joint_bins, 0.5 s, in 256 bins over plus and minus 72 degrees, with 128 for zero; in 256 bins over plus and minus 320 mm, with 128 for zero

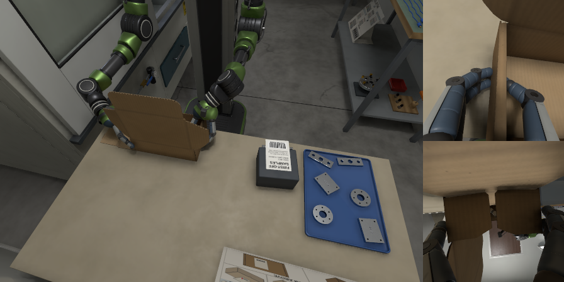R joints 12 14 68 73 -62 166, 590 -109 850, -6 91 -41, -100 -6 1, 126, tips 0 -88 137, 12 86 140, -12 86 139. L joints -3 -4 97 50 -55 62, 594 124 826, 72 -3 -70, 2 -100 6, 6, tips 0 13 144, 12 -9 145, -12 -10 145. Torso joints 637. Base. Camera 1015 300 1472, -55 -17 -82, -24 97 -4

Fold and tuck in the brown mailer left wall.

130 127 131 125 127 127 255 128 126 126 128 130 127 128 131 126 127 131 132 117 119 142 0 128 120 123 128 135 125 128 135 125 128 128 128 128
